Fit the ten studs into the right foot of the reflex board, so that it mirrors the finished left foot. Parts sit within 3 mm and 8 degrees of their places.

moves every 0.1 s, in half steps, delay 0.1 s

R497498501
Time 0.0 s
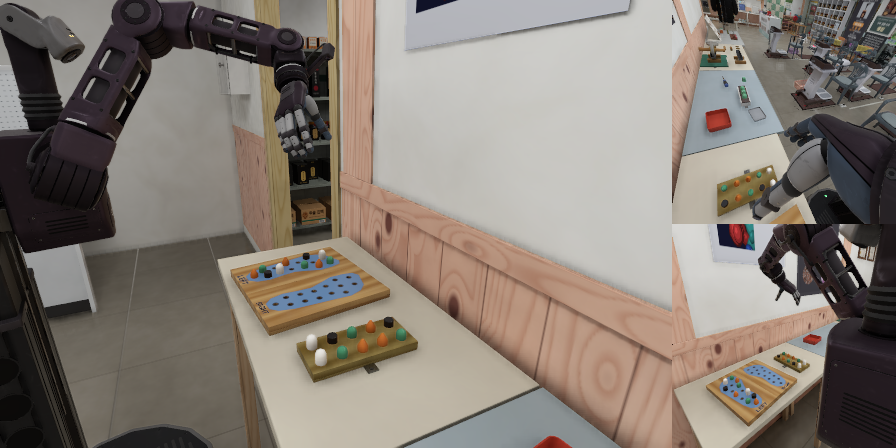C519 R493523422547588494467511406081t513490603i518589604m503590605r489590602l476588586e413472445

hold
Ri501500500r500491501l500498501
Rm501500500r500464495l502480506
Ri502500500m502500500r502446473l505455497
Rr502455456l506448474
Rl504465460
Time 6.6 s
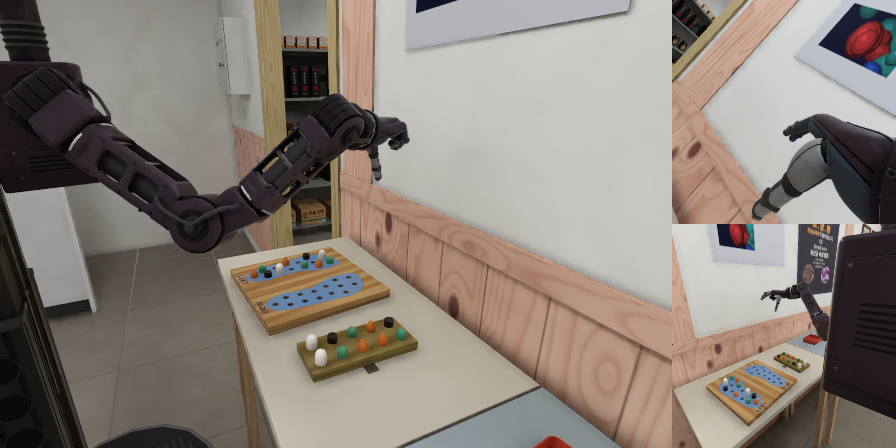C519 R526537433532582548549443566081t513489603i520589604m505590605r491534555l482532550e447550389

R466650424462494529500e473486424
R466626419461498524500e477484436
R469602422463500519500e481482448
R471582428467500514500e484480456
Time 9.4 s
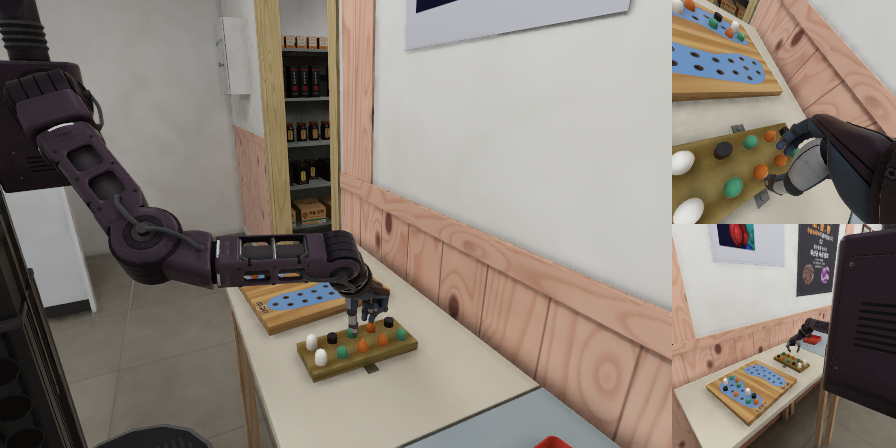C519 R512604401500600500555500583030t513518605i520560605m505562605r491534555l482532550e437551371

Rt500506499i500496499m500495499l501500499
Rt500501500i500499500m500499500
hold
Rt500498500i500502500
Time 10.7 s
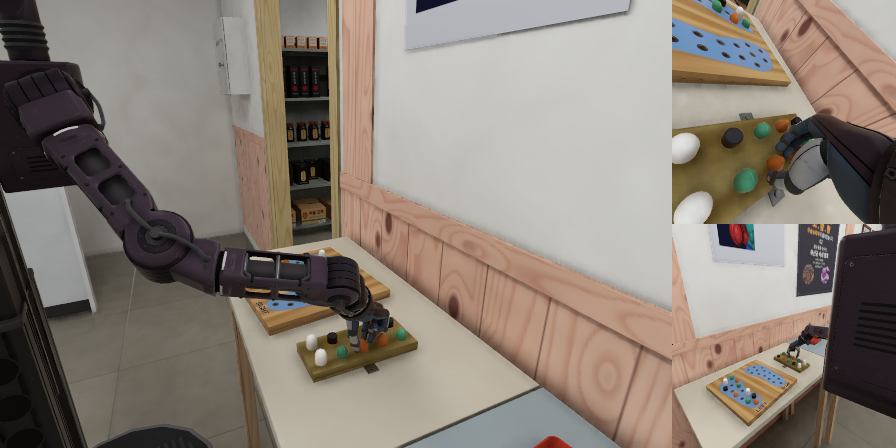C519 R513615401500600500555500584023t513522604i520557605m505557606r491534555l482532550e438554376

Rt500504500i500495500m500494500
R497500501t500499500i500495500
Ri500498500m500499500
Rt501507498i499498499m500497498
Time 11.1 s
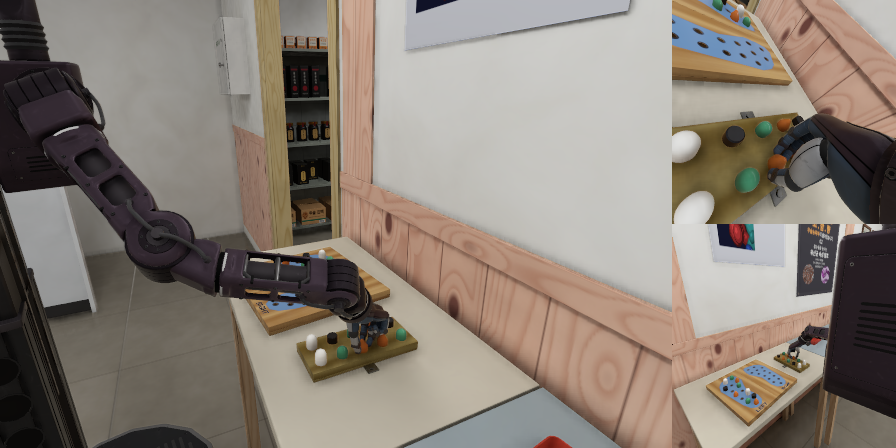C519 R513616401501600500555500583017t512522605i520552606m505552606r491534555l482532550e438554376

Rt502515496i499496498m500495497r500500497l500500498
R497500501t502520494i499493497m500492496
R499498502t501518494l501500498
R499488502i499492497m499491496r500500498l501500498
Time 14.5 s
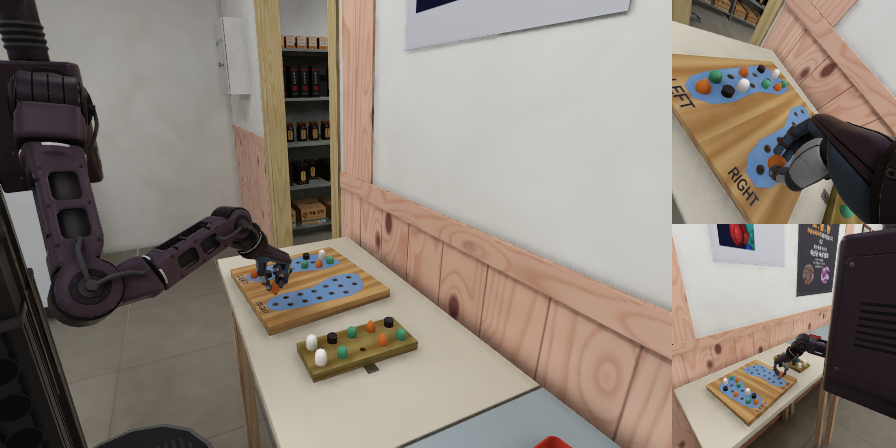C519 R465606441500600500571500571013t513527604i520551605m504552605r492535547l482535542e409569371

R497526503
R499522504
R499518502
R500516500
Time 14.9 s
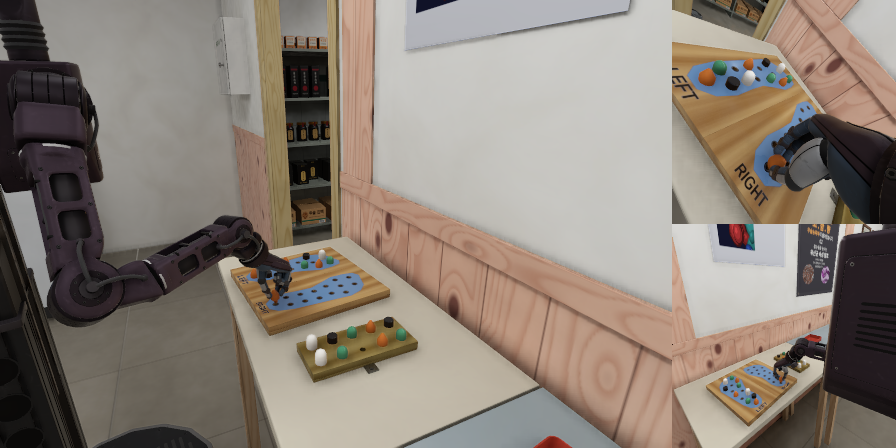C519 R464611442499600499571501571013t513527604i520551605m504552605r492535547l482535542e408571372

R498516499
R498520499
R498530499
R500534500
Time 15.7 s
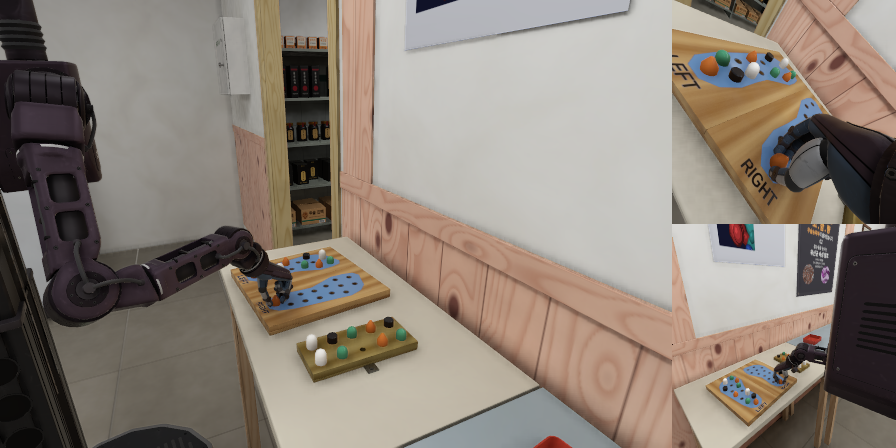C519 R465615442501600500571500571013t513526604i520551604m504552604r492535547l482535542e407571373

hold
R497526497
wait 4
R496514499t501508498i499496499m500495499
R496502499t500499500i500499500m500499500
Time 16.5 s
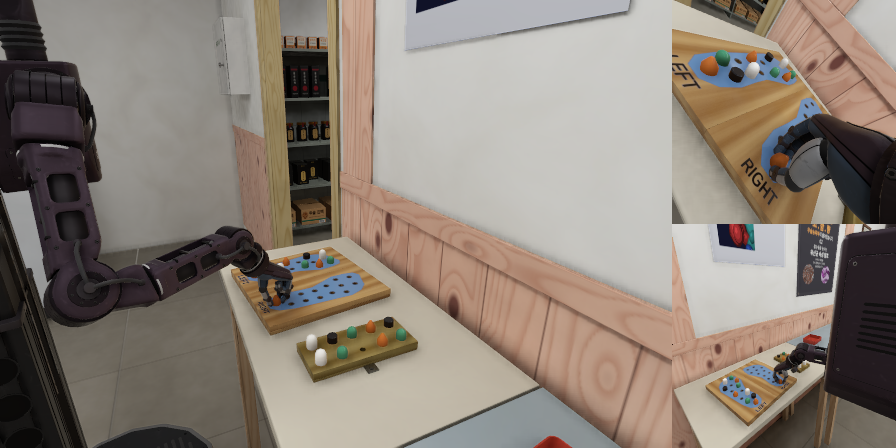C519 R465615442501600500571500571013t513526603i520552604m504552604r492535547l482535542e407571373

R498498499t500498500i500502500m500502500
R497496501t500496500i500503500m500503500
R497488501
R497478501t500499500m500502500
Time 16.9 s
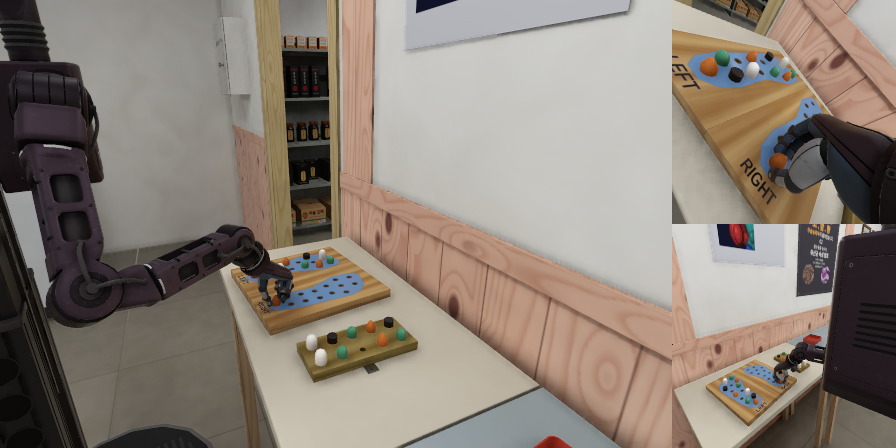C519 R465615442499600499571501571019t513523604i521555605m504555605r492535547l482535542e407571373

R502462501i500502500m500502500r500500501l500500501
R509450499t500499500i500502500r500500503l500499503
R525456494500502500500i499503500m501502500r500499503l501497503
R545472487500504500500t500498501r500499506l500499503
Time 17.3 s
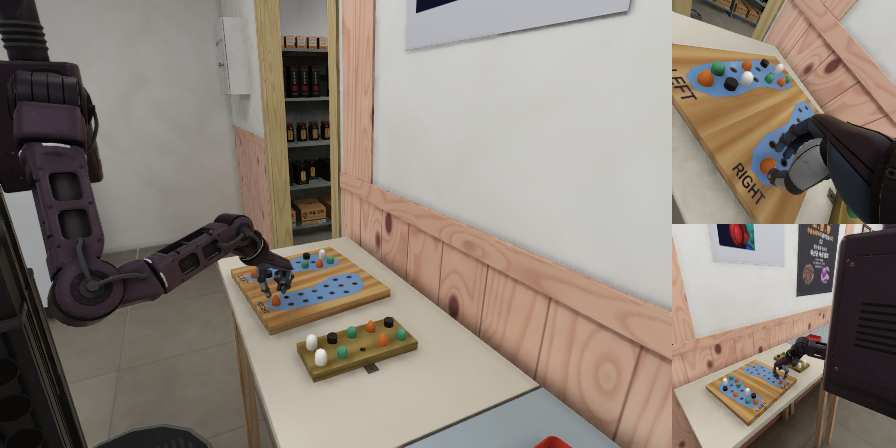C519 R465608441500600499571501571022t513522604i521556605m504557605r492535548l482535543e410570372

R570488479500506500500t500498501
R589496473500510500500i500501501l500500502
R598498470500510500500
R601498469501510498500r500500501
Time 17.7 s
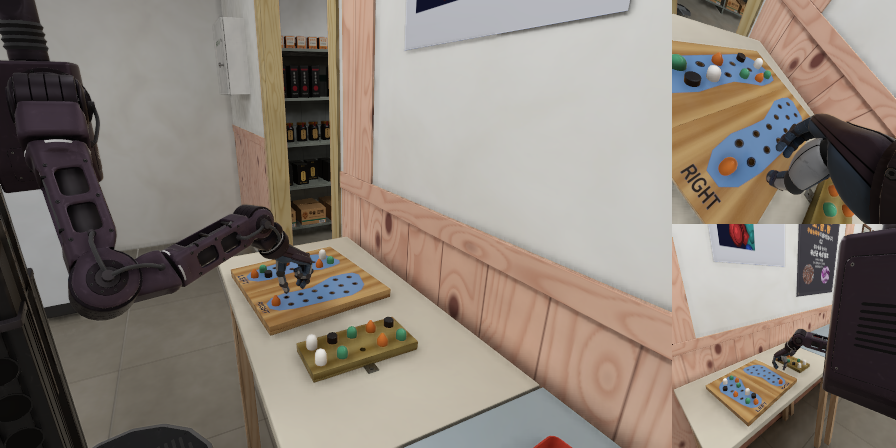C519 R479604437499600499574501567026t513520604i520559605m505558605r492534554l482534546e418566372

R601500469501510498500r500500501l500500501
R602500467501512498500l500500501
R599500468501510498500l500500501
R599500468501510498500l501500502
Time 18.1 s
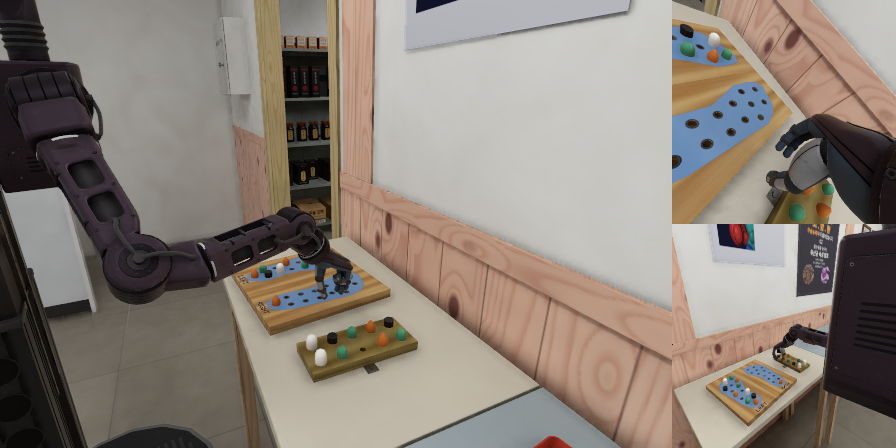C519 R501604430499600500579501562026t513520605i520559606m505558605r492534555l482533548e429562377

R594502471499508497500
R584504473499506497500
R565504479498504499500
R545502487498504499500
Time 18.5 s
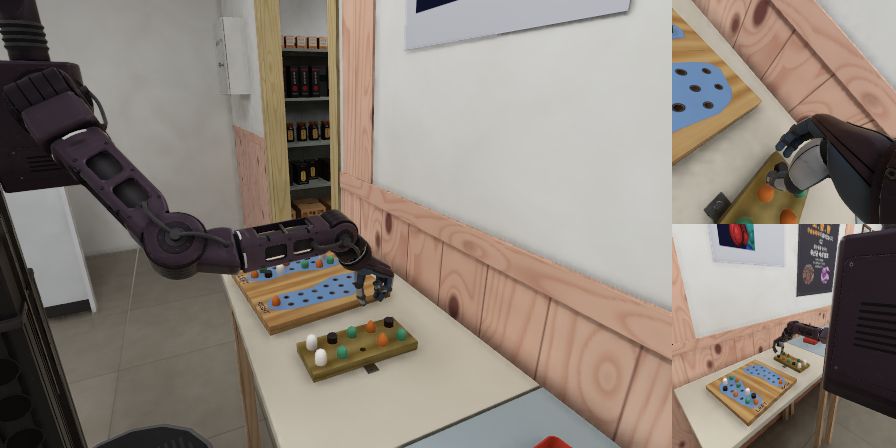C519 R521605423500600500582500557026t513520605i520559606m505558605r492534555l482533550e441556385

R525500494
R510500497
hold
hold
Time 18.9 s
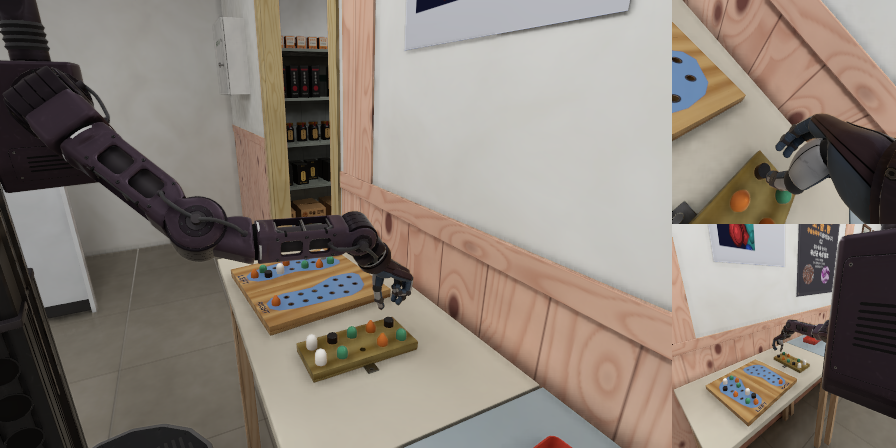C519 R528605421499600500583501556026t513520605i520559606m505558605r492534555l483533550e446552391

hold
hold
R498510499
R498522499
R498532499
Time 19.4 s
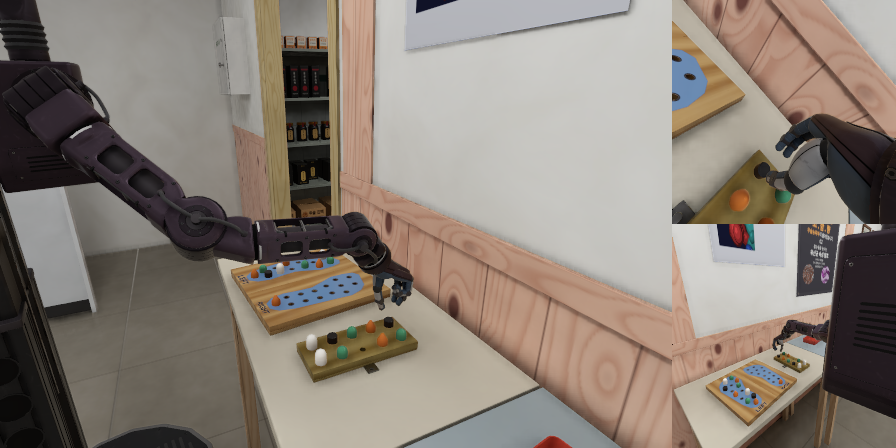C519 R528606421500600500583500556026t513520605i520559606m505558605r492534555l482533550e446553391

R497536501
R496532500
R496526500t500505500i500494500m500496501
R497514501
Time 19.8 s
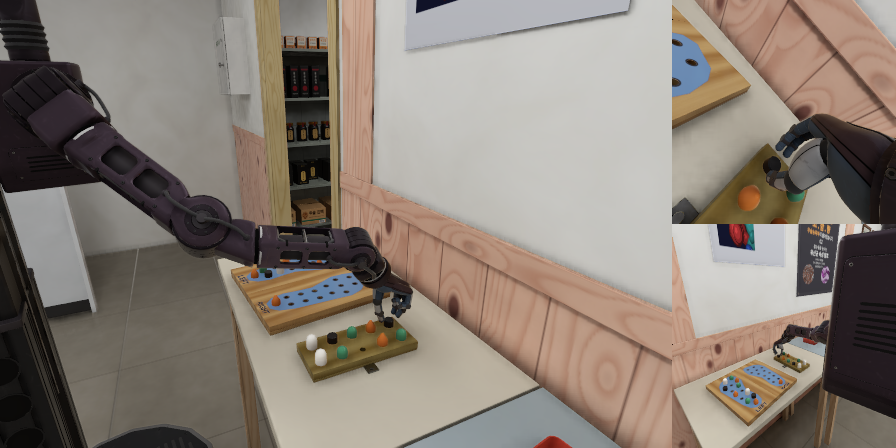C519 R528613421500600500583500556026t513520605i520559606m505558605r492534555l483533550e446553394

R497506501t500505500i500493500m500495500
Rt500505500i500493500m500494500
R497500501t499500500i500495500m500494500
Rt500505499i499497499m500498499
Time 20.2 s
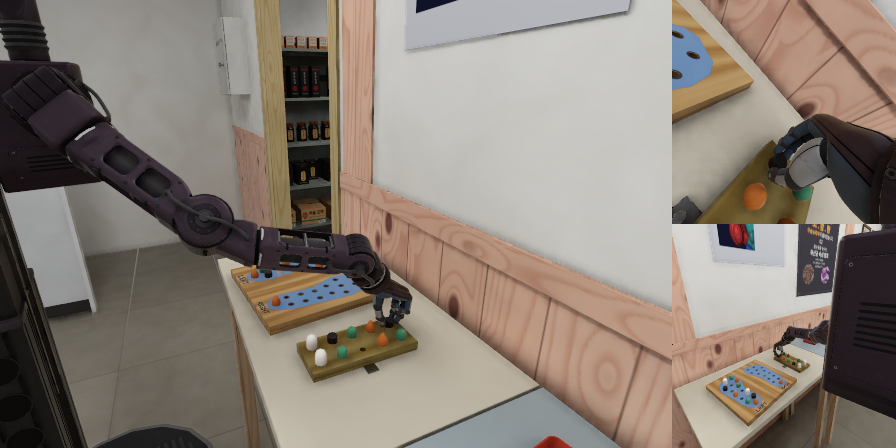C519 R528616421500600500583500556017t513524605i520553606m505554606r492534555l483533550e447553396

Rt501513496i499495497m500496497r500500499l500500499
Rt502520493i499493497m500494496r500500497l500500498
R498500499t502520493i499492497
Ri498491497m499491497l500500498
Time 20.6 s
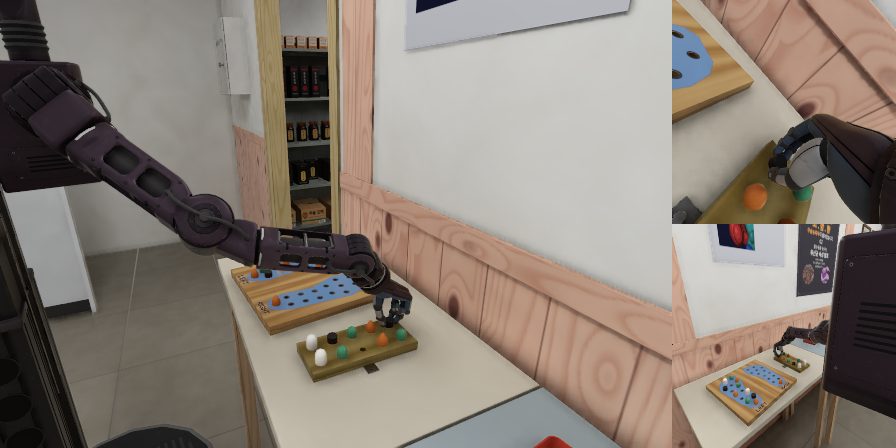C519 R528616421500600500583500556014t513525604i520551605m505553605r492534554l482533549e447553396

Rr500500498l500500498
Rt502517494m499491496r500500498
Ri498490497r500500498l501500498
hold
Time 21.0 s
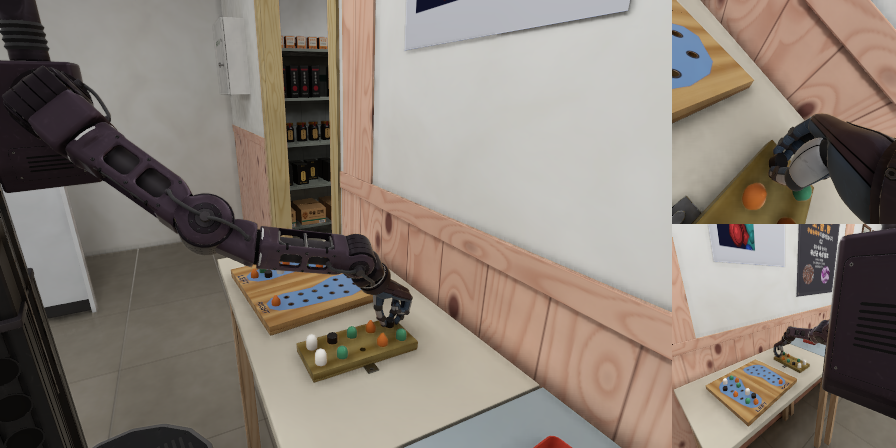C519 R528616421500600500583500556014t513526604i520552605m505553605r492534551l482533546e447553396

R496500500r499500498l500501498
hold
hold
Rm500492497r500501498l500501499
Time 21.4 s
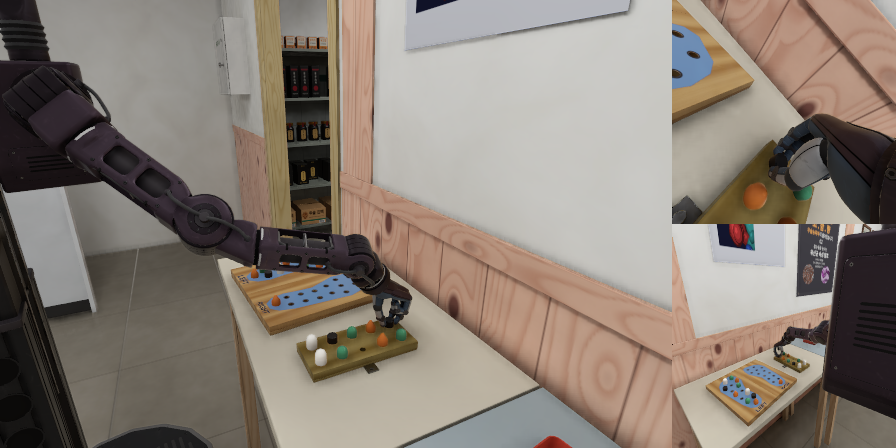C519 R528616421500600500583500556014t513526604i520551606m505552605r492534549l482534544e447553396

hold
R498492499
R498482499
R497462503
R492442504
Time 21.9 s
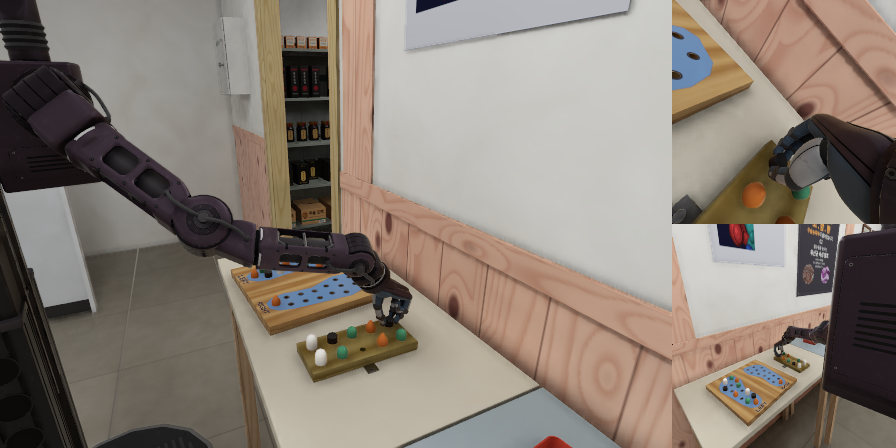C519 R528614421500600500583500556014t513526604i520551606m505553605r492535547l482535543e446553395

R478440509500502500500
R461454518502504501500
R442470530502506501500
R424486538500508500500
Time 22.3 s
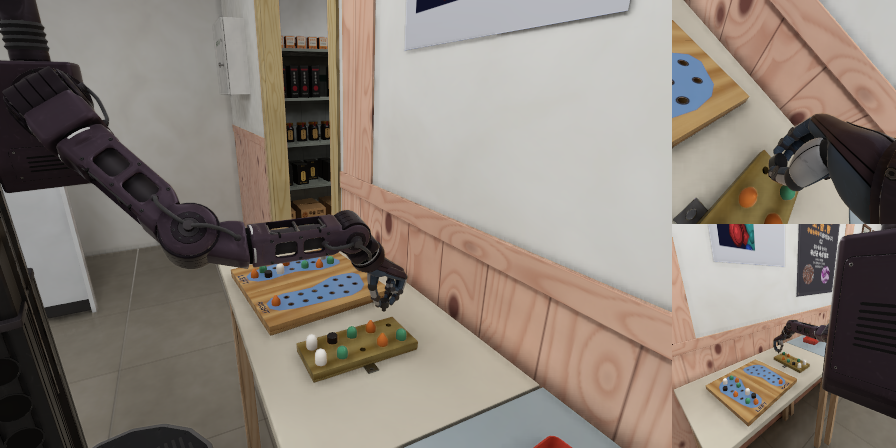C519 R524604423500600500584500554014t513526604i520551606m505553605r492535547l482535543e442555387

R411496544500510500500e444542477
R406500547500510500500t500517494r500501499l500500499
R406500548502510501500
R406498548502510501500
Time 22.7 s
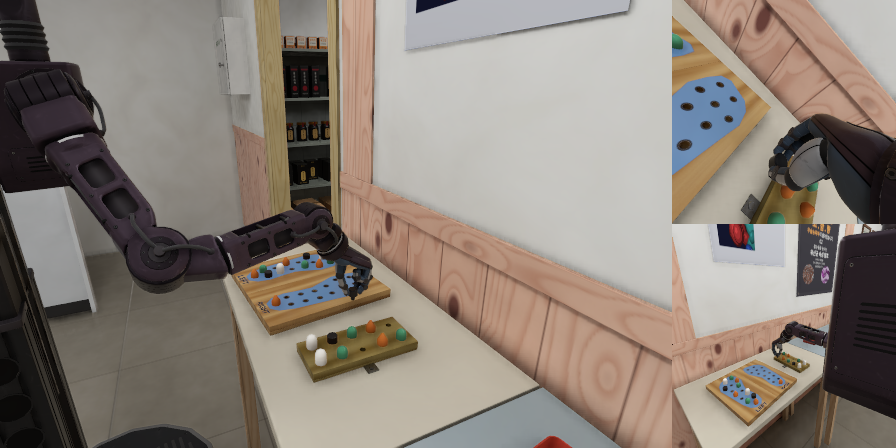C519 R507602431500600500587500548014t513526604i520551606m505553605r492535547l482535543e431563382

R406500548500510500500
R406502548500508500500
R411502544500508500500
R419504541500506500500
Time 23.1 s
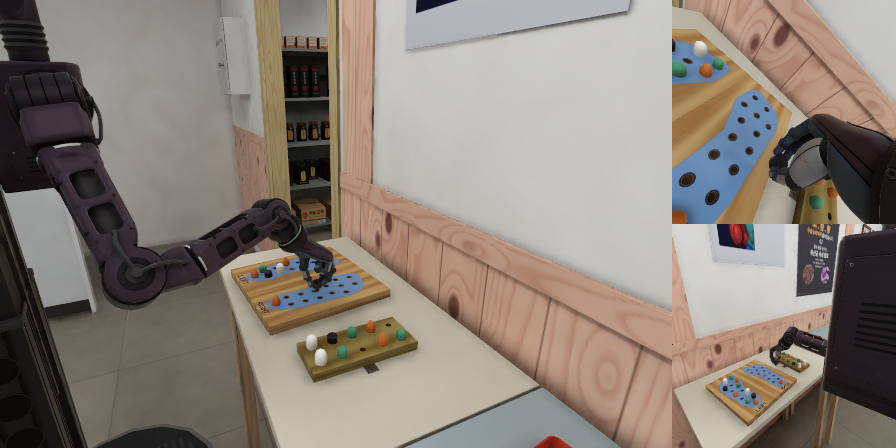C519 R487602441501600500591499542014t512526604i520551606m505553605r492536547l482535542e420570382

R432506535499504502500
R447506528499504502500
R465504519
R483502511
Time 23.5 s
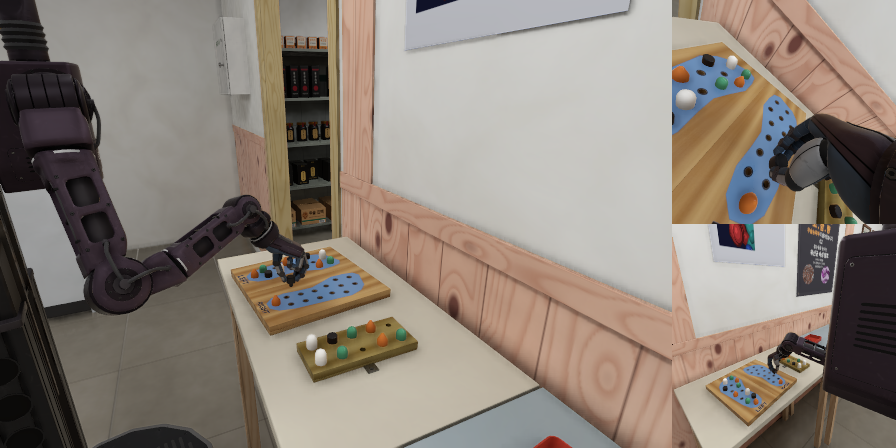C519 R471603448500600500593500538014t512526604i520551606m505553605r492536547l482535542e410576386

R492502505
hold
hold
hold
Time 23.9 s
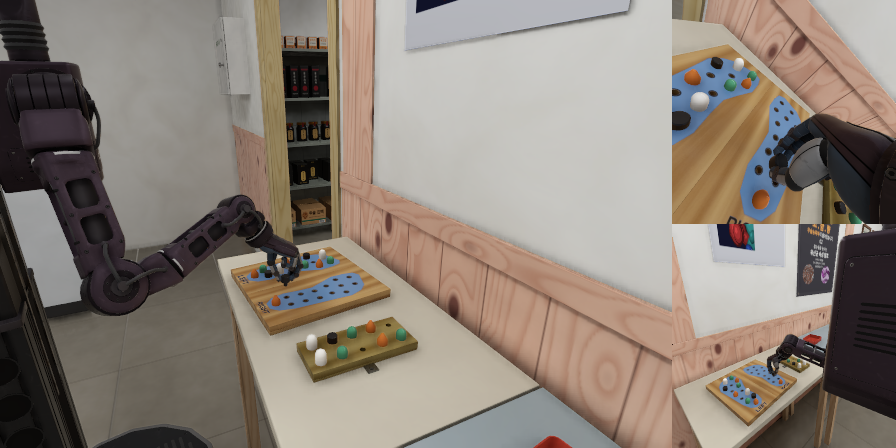C519 R470604449500600500593500538014t512526604i520551606m505553605r492536547l482535542e410576387

hold
hold
hold
R501500503
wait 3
R497508501t503525490i498486494m500488494
R497518503t504526489i498485494m500487494
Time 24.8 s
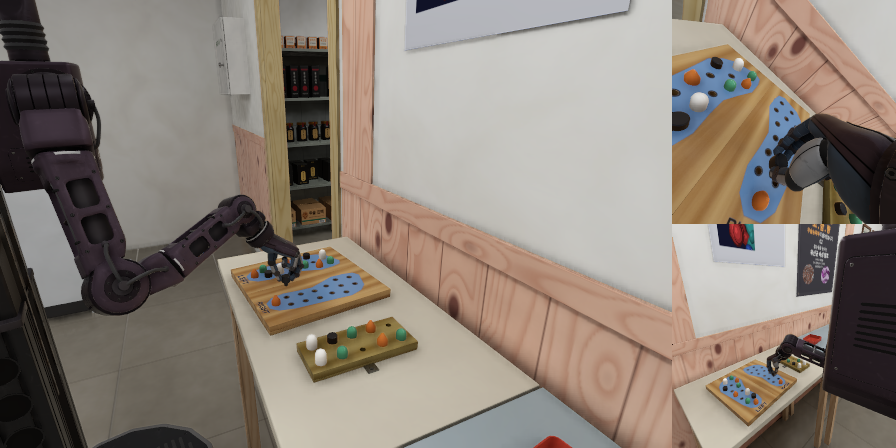C519 R470604449500600500593500538014t512526604i520551606m505553605r492536547l482535542e410576387

R497528503t504527489m500486494
R497530503t504527488
R499528502
R499520502
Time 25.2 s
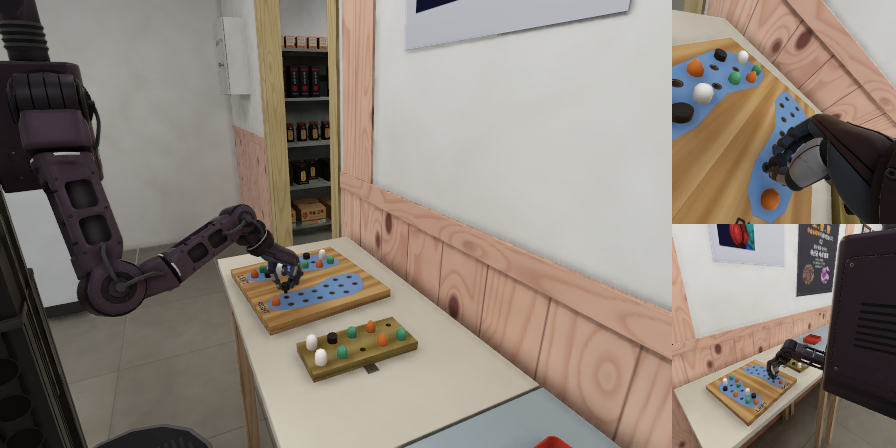C519 R470610449500600500593500538013t512526604i521550605m506553605r492536547l482535542e408577387

R499518502
R497516501
R497518501
R497522501
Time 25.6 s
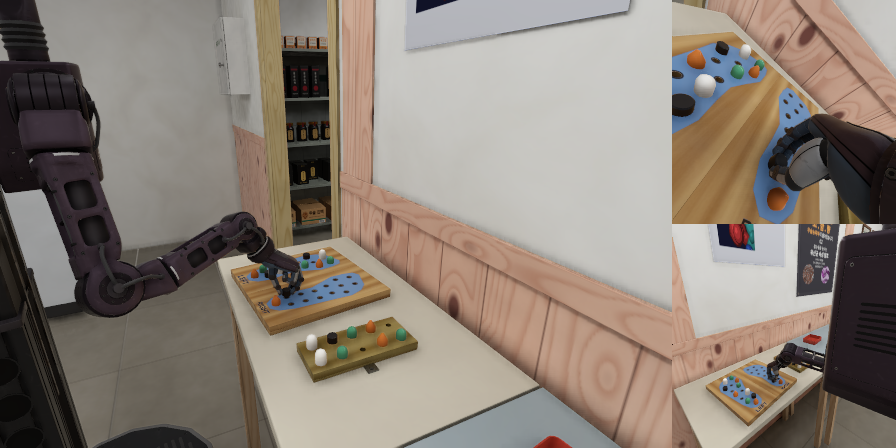C519 R470613449500600500593500538013t512526604i521550605m506553605r492536547l482535542e407577387

R497524501
R498526499
R498528499
R498532499
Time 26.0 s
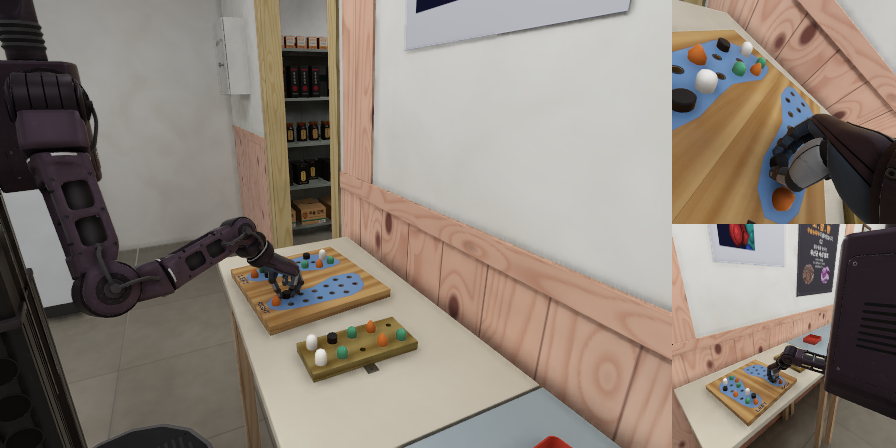C519 R470615450502600501593498538013t512526604i521550605m506552605r492536547l482535542e406577387

hold
hold
R498518499t503521493i497490497m499490496
R497504501t501507498i499497499m500496499
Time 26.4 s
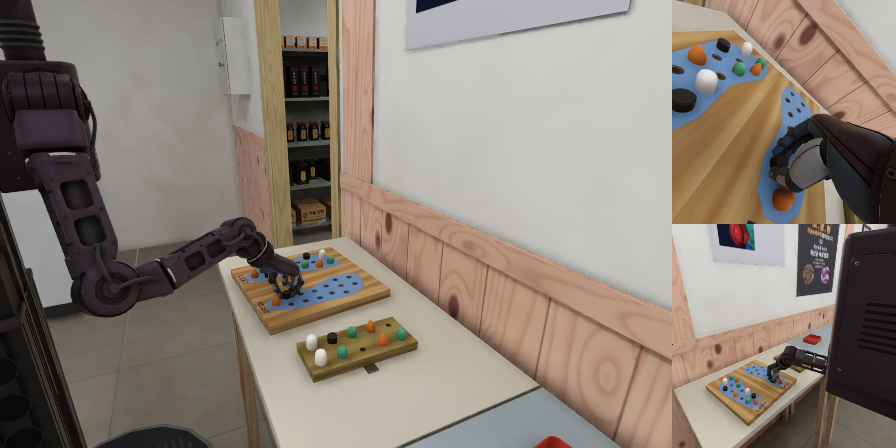C519 R470615450501600501593498538013t512526604i521550605m506552605r492536547l482535542e407577388

R499498502t500499500i500501500m500501500
R499496502t500497500i501503500m500503500
R497488501t500496500i501505500m500505500
R497478501t500495500i500508500m500506500r500499503l500499503
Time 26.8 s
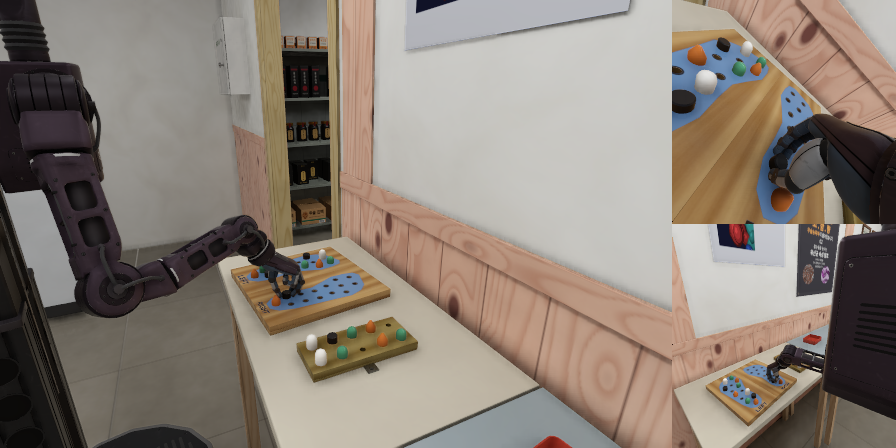C519 R470615450500600500593500538018t512523604i521552605m505554605r492536547l482535542e407577387

R501462498t501497500i499506500
R505452493500498500500m500502500r500498506l501498505
R514458480500492500500r500499503l500499502
R524470464500488500500
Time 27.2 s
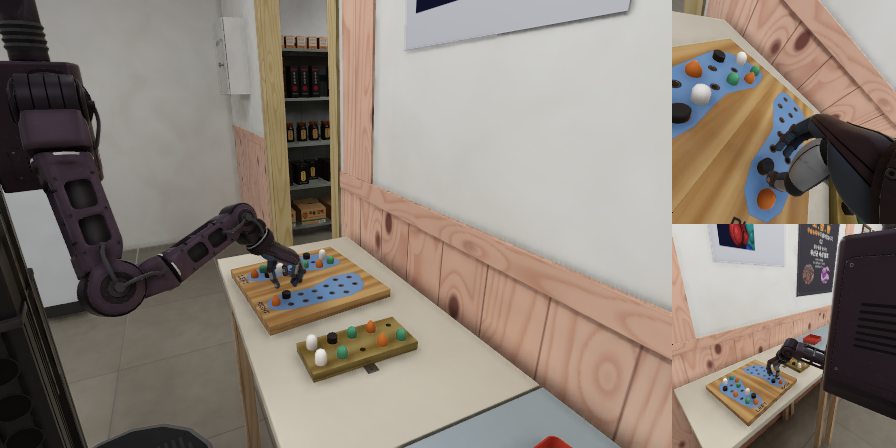C519 R470607448500600500592500539027t513520604i520559605m506559605r492534551l482533546e409577386

R535486445500482500500r500500502l500500501
R543496429500478500500
R549500418500476500500
R553500415500474500500r500500502l501500501
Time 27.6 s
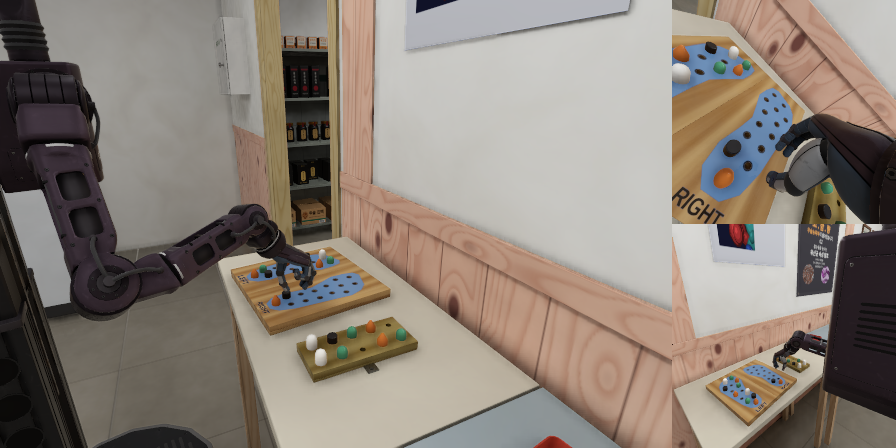C519 R480604433500600500585500553027t513519604i520559605m506559605r492534553l482533548e416567371

R553500415500474500500l501500501
R553498415500474500500r500500502l500500501
R552500417500474500500l500500502
R552500417500476500500
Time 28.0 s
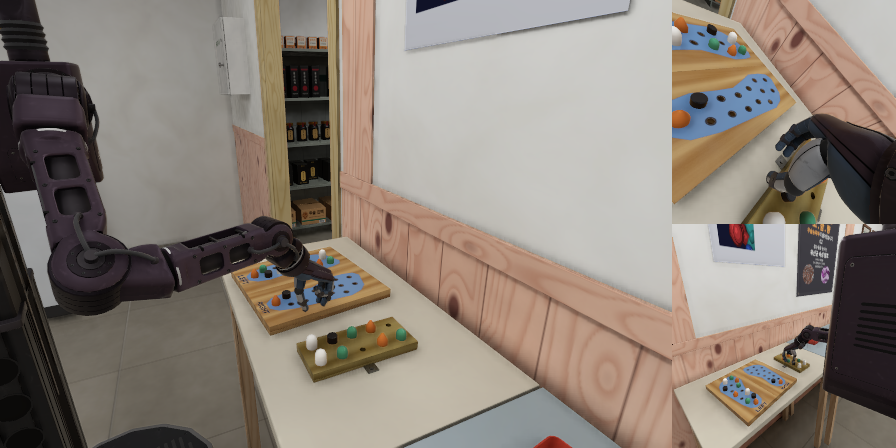C519 R490604417500600500574500567027t513519604i520559605m506559605r492534555l482533549e420557361

R550500422501480498500
R542502432501484498500
R533504446500490500500
R523502461500494500500
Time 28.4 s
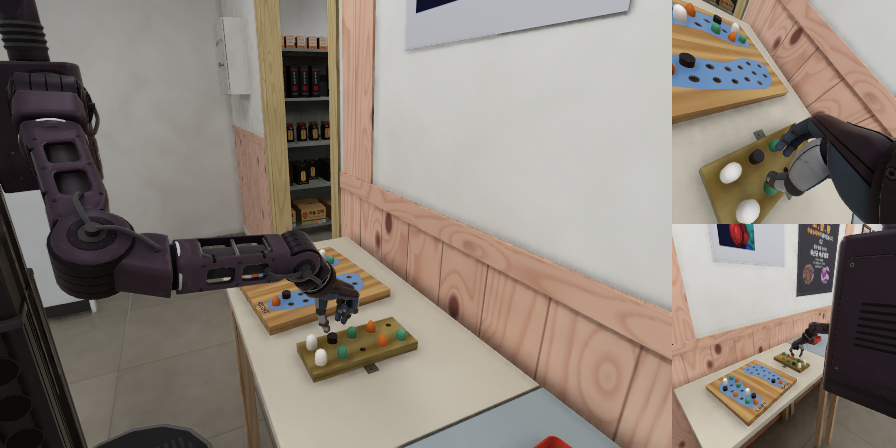C519 R500605401500600501564499576027t513519604i520559605m506559605r492534556l482533550e426548357

R511502481
R505500493498498499500
R501500498
hold
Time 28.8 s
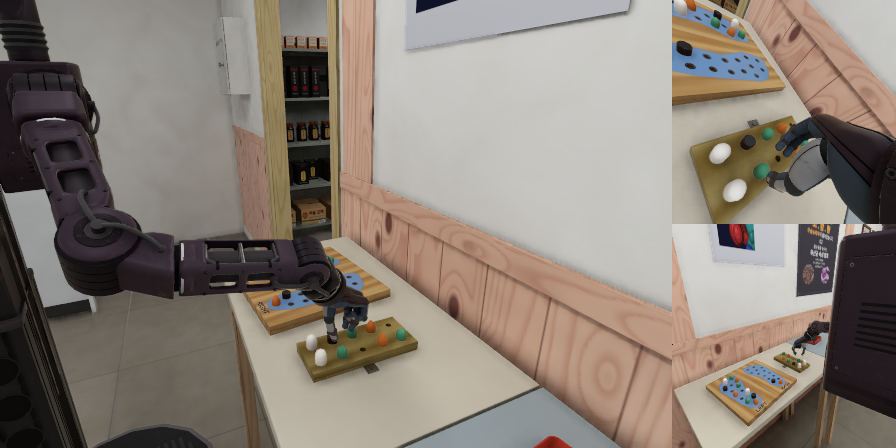C519 R503605397500600500563499578027t513519604i520559605m506559605r492534556l482533550e428547358

R497500501
hold
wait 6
R497510503
R497522503
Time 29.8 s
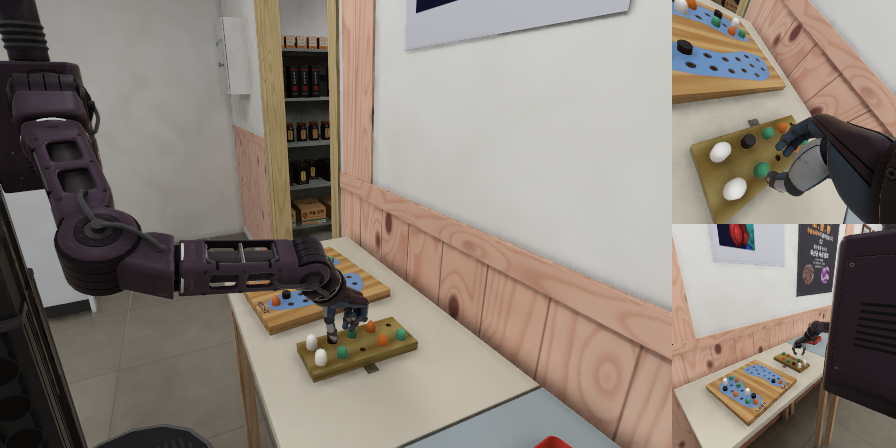C519 R503605397500600500563500578027t513519604i520559605m506559605r492534556l482533550e428548358

R497532503
R499536502
R499534502
R497524501t500504501i500495500m500495500
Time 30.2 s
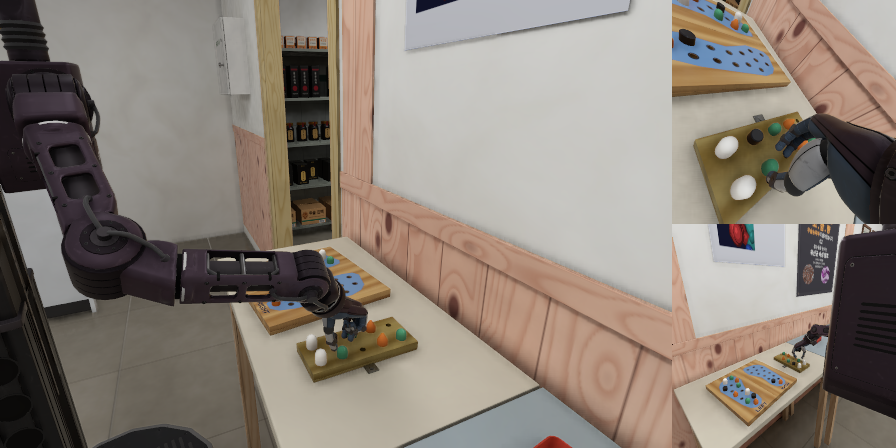C519 R503612397500600500563500578027t513519604i520559605m506559605r492534556l482533550e428551361

R497514501
R499508502i500495500m500495500
Rt500505500i500494500m500495500
Rt500506500i500495500m500495500
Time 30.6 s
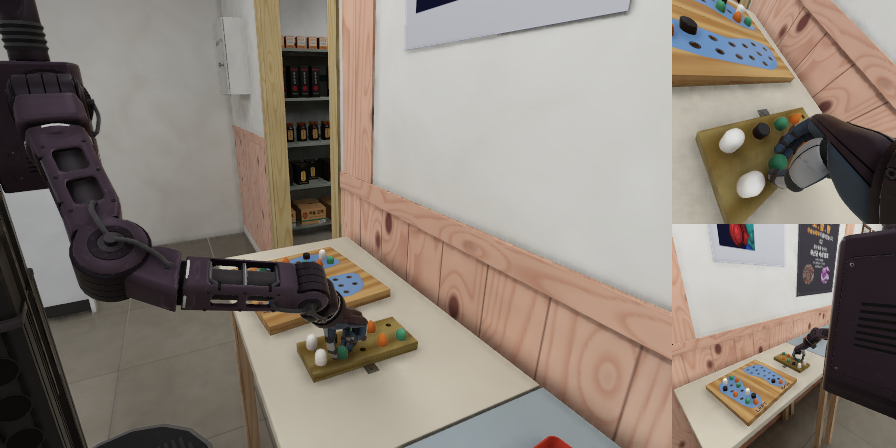C519 R503616397500600500563500578018t513523605i520554605m506554605r492534556l482533550e428553363

Ri500494500m500495500
Rt500500499i500494500m500501500
Rt500507498i499497499m500497499
Rt501515495i498495497m499494497r500500498l500500498
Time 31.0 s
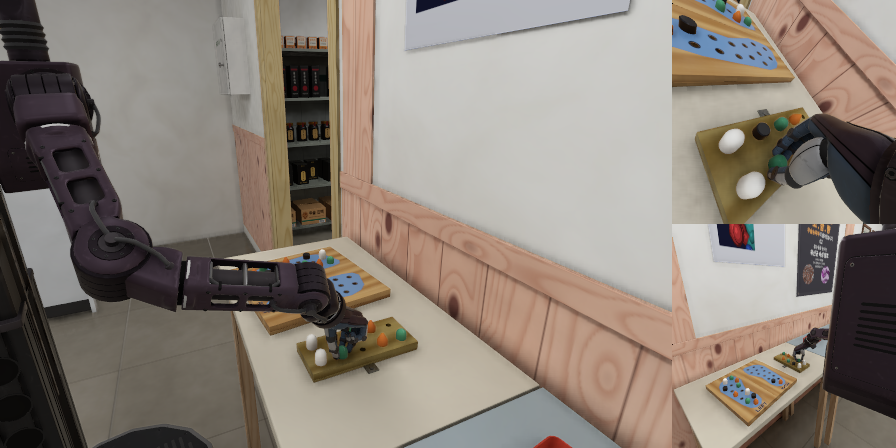C519 R503616397500600500563500578014t513524605i521549606m506552606r492534556l482533550e428553363

Rt501517495m499493497l501500498
R497488501t502515496i499495498r500500497
R497474501i499494498m500493497l501500498
R496452505t501513496r500500498
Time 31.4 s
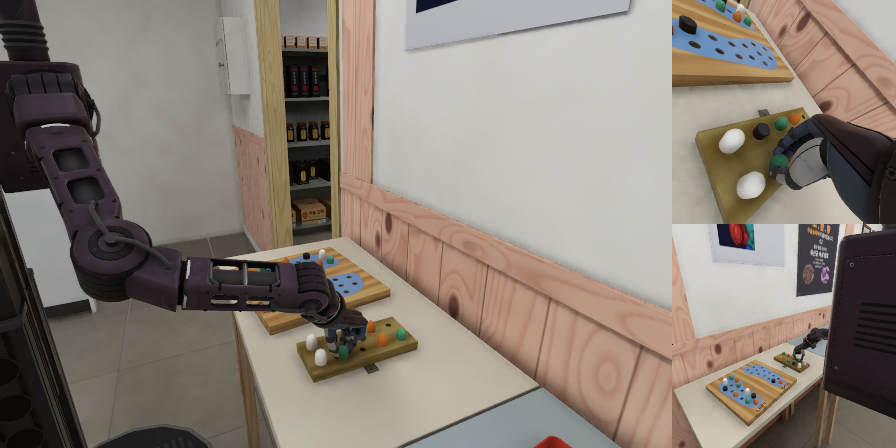C519 R503615397500600500563500578012t513526604i520550605m505552605r492534554l483533548e428552362

R494438511500502500500r500500498l500500498
R482446525500504500500
R471462545500506500500t500514496m500492497r500500498l500500498
R459480564500508500500t500515495i498492497m500491496r500500498
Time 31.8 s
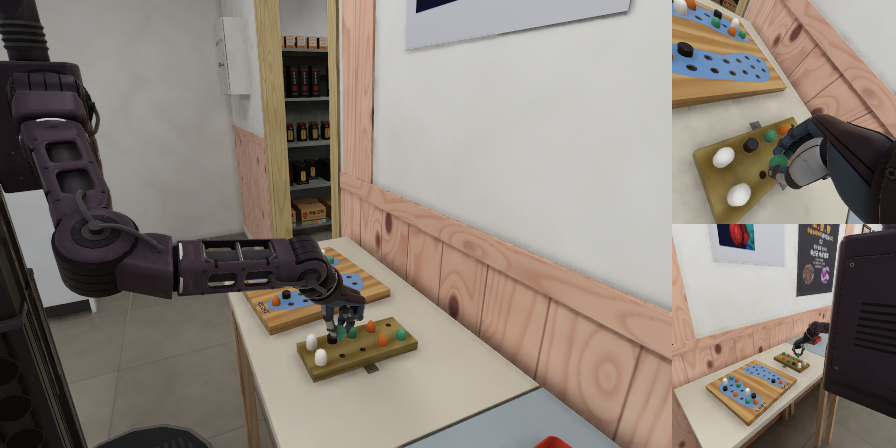C519 R500604401501600500564500577012t513526605i520550605m505552605r492534551l482533546e426547356

R450494578499512502500t500517494r500500498l500500498
R446500584501512503500t501518494i498491497m499490496r500500498l500501498
R442500589502512501500e478546526
R442500589502512501500r500501498
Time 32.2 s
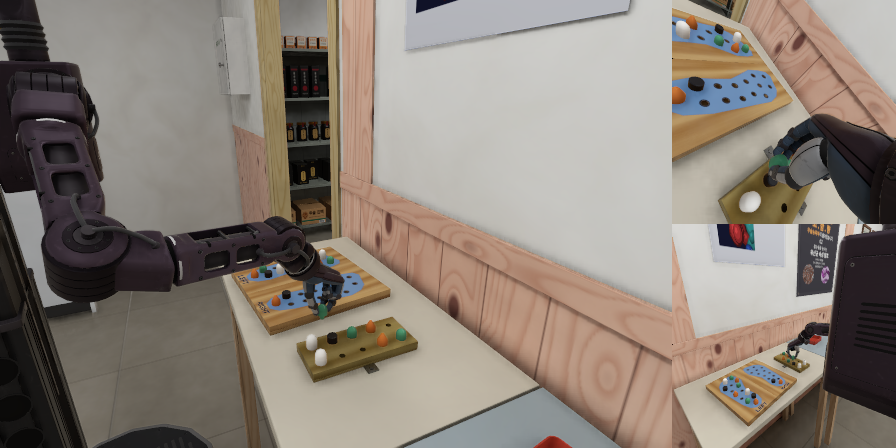C519 R490602417500600500570500571012t513527605i520549605m505552605r492534549l482533544e423552358

R445500586500512500500
R449502581500510500500
R454506573500508500500
R464506557500506500500t501518493i499492497r499501499l500501499
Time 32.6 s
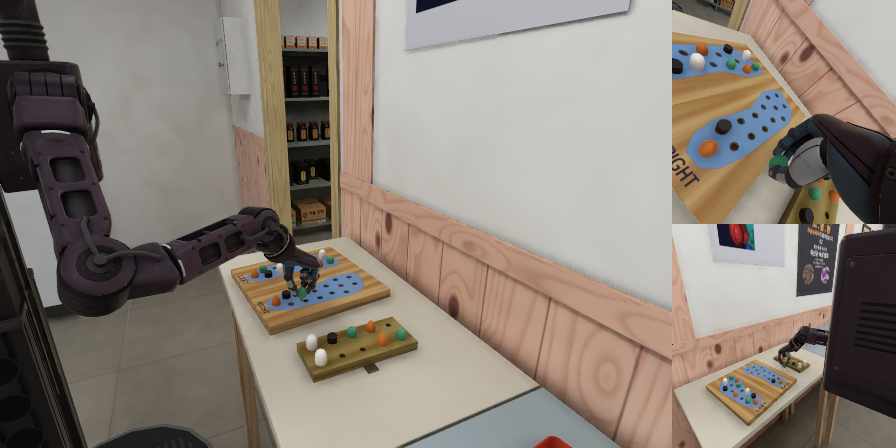C519 R480602432500600500575500566011t513527605i520549605m504552605r492534548l482534543e420561365

R471504543
R482502525
R491502512
hold
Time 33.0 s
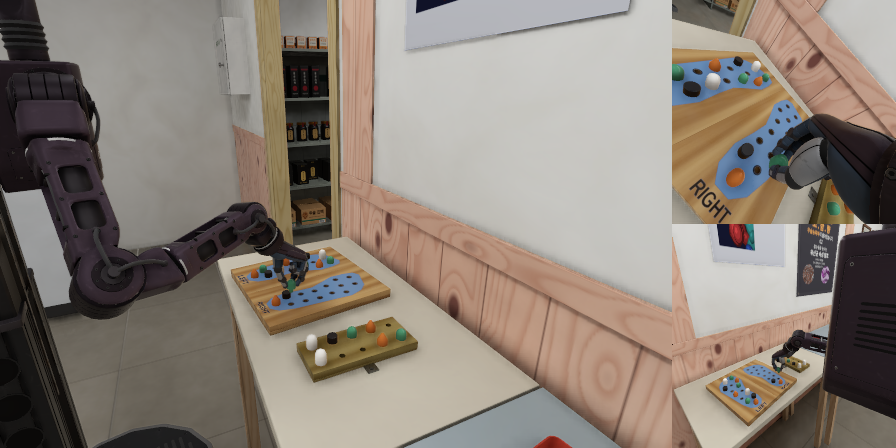C519 R474603441500600500577500564011t513527604i521549605m504552606r491535547l482535542e418566371

R499500502
hold
Rt500517494m500489495r500501500
hold
hold
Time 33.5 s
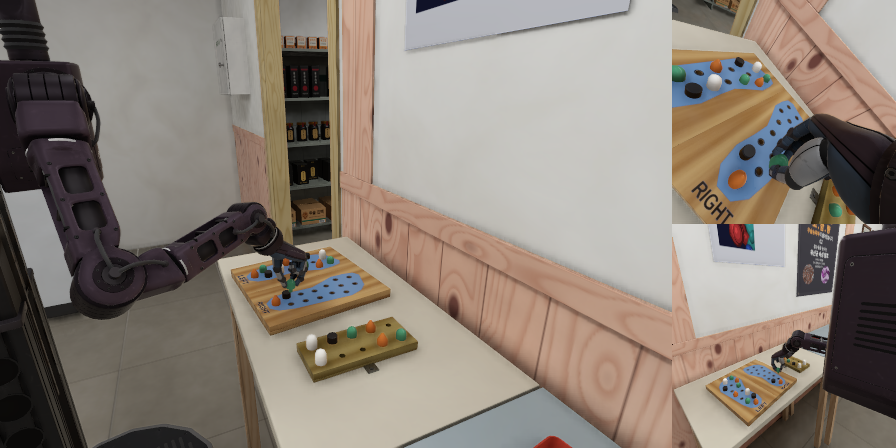C519 R474604442500600500577500564011t513527604i521549605m504552606r491536547l482535542e418566372

R497508501t501521492i497490496m500487494
R495520502t501522491m500487493
R495528502
R497530501
